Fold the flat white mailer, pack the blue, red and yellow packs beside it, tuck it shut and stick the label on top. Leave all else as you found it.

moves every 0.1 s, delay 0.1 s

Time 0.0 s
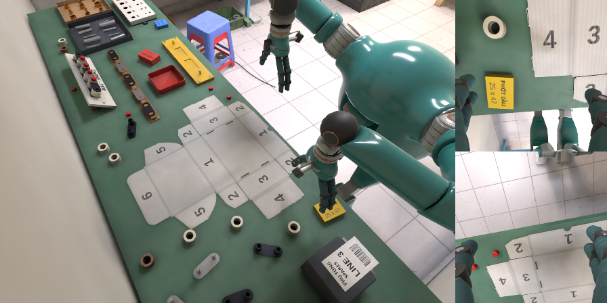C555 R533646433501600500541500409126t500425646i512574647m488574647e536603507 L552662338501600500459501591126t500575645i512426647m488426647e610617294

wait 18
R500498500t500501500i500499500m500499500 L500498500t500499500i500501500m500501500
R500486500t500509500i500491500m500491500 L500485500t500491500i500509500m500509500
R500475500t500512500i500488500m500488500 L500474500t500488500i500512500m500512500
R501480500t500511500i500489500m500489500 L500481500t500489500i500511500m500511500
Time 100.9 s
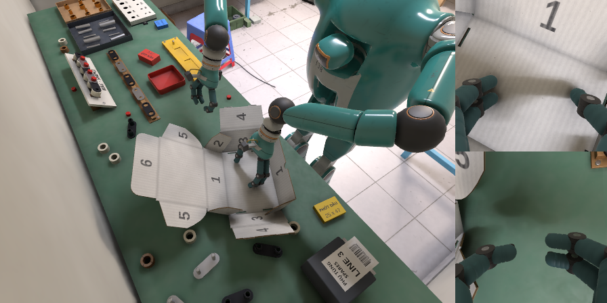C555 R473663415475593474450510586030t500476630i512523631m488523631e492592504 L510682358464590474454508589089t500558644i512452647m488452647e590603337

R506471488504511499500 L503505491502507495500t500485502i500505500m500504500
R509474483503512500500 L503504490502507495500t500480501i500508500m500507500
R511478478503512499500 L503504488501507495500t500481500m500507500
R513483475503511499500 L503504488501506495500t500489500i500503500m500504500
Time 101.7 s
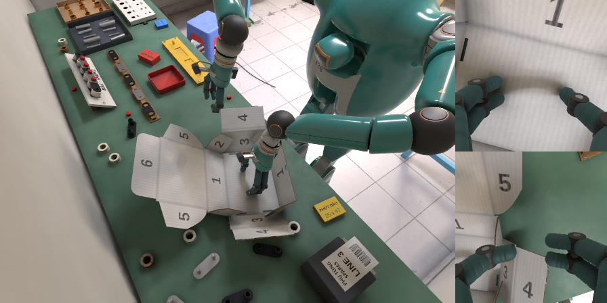C555 R486648398472596491479503598030t500476630i512523631m488523631e497584478 L511681352472595488474505596069t500544646i512457647m488459646e594602335

R526506480501506500500 L503502490502507496500i500497500
R523510482501505499500 L502502490503506496500t500502500m500495500
R518514484501504499500 L502501491503506496500t500504500i500497500m500493500
R511516487 L502501492503506496500t500503500m500492500
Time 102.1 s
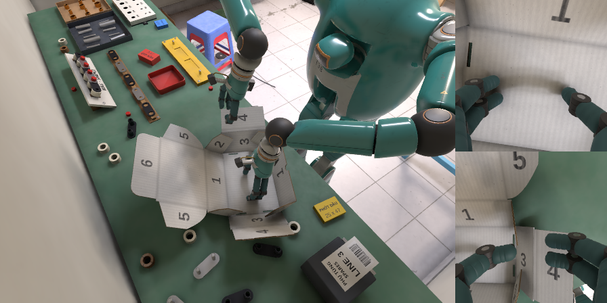C555 R496652390472596496488501599030t500476630i512523631m488523631e501586467 L513681348476597494483502599075t500547646i512454647m488456647e595602334

R505517491500501500500 L501501493502506497500m500492500
R500514495500501500500 L501501495502504498500
R499511497 L500501496501502499500
R498506498 L500501498501501499500
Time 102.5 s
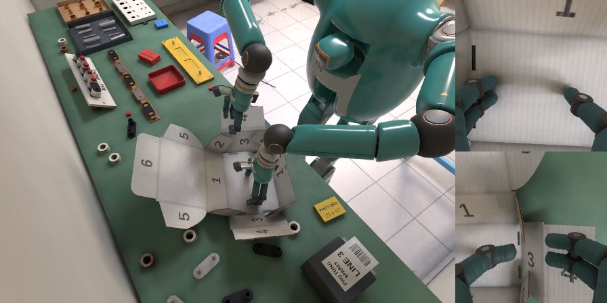C555 R497658388472596496489500599030t500476630i512523631m488523631e502590463 L513681346479598498489500599080t500549646i512453647m488450647e595603334

hold
Lm500499500
hold
Lm500501500
hold
R500501500
R499504499 Lm500501500
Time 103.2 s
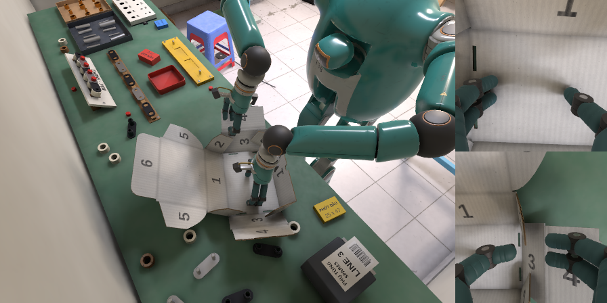C555 R497658387472596496489501599030t500476630i512523631m488523631e502590463 L513681346480598498490500599080t500549646i512453647m488450646e595603334

R497508497499500500500 Lm500502500
R494514495498500500500e499505499
R491519494497500500500e499509499
R491520493497499499500 Lm500503501
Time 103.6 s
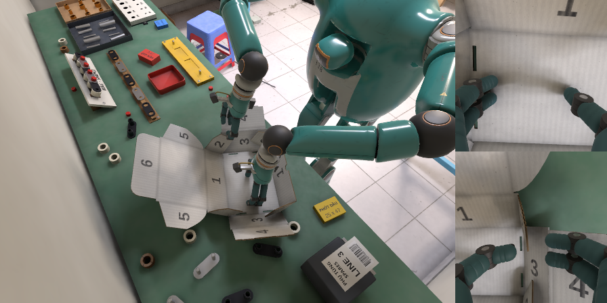C555 R494664386472596494489503599030t500476630i512523631m488523631e501593463 L513681346480598498490500599080t500549646i512453647m488450646e595603334

R492518493497499499500
R493515495497500500500
R496509497 L500501500m500503500
R498504499
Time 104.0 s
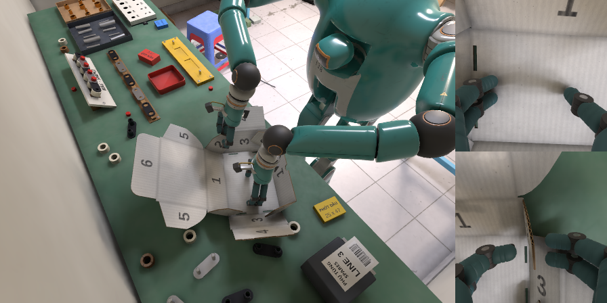C555 R491670383473596490488507599030t500476630i512523631m488523631e501597462 L513681346480598498490500599080t500549646i512453647m488451647e595603334

hold
Lm500503500
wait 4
Lm500503501
hold
hold
R498501499t500505500i500495500m500495500
R497502499499499500500 Lm500504500
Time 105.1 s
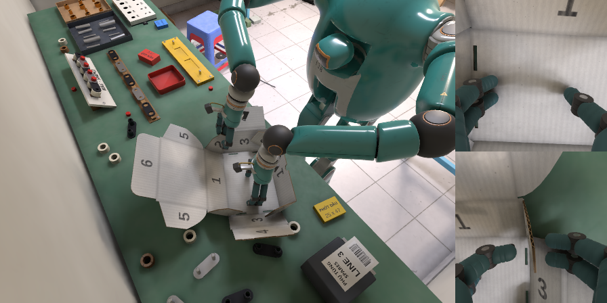C555 R491670383472596490488507599028t500476630i512522631m488522631e501597462 L513681346480598498490500599080t500549646i512453647m488452647e595603334

R498502499498499500500i500495500m500495500
R497502499t500503500i500495500m500495500
R497502499498500500500t500503500i500495500m500495500
R498502499i500495500m500495500 Lm500503500
